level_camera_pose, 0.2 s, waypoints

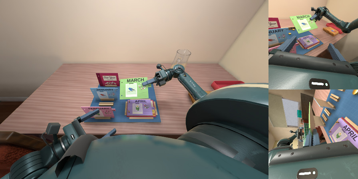R 60 359 383, -93 26 -27, 11 88 47, 3. L -122 349 156, 68 20 70, 72 -1 -70, 110. Base. Head -27 46. Camera 1332, 0 72 69, 100 0 0
R515590346407526473511588547003 L469587289568520570572499430110 B500500500 E500500

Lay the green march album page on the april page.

R518598343407522470512594532002 E501500
